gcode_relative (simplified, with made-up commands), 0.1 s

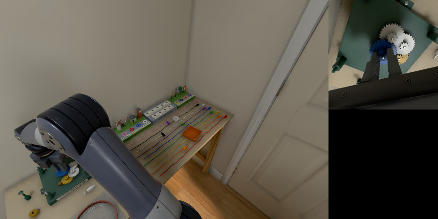R 546 204 846, 1 1 -100, -68 -73 -1, 17. Base. Camera 6 97 1428, 59 -52 -62, -66 -75 0

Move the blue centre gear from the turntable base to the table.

G91 G1 X0.2 Y0.1 Z13.5 A0.0 B0.0 C0.0 S0.0
